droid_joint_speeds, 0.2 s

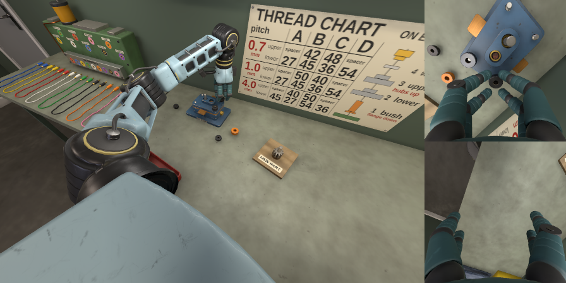R joints 168 50 -147 116 -47 87 172, 376 -249 269, -1 0 -100, 66 75 -1, 112, tips 19 -66 131, 19 66 131, -19 66 131, -19 -66 131. L joints 60 58 -44 76 -110 105 67, 519 437 94, 0 0 -100, 54 84 -1, 10, tips 19 13 131, 19 -13 131, -19 -13 131, -19 13 131. Torso joints 682. Base. Head 47 52. Camera 104 55 514, 42 44 -79, 73 -68 0

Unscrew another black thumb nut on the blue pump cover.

[0.00, 0.00, 0.00, 0.00, 0.00, 0.00, 0.00, 0.00, 0.000, 0.000, 0.000, 0.000, 0.000, 0.000, 0.000, 0.000, 0.000, 0.000, 0.000, 0.000, 0.12, 0.03, -0.16, -0.05, 0.12, -0.04, -2.20, 0.91, 0.000, 0.000, 0.000, 0.000, 0.000, 0.000, 0.000, 0.000, 0.000, 0.000, 0.000, 0.000, 0.000, 0.000, 0.000, 0.00, 0.00, 0.00]
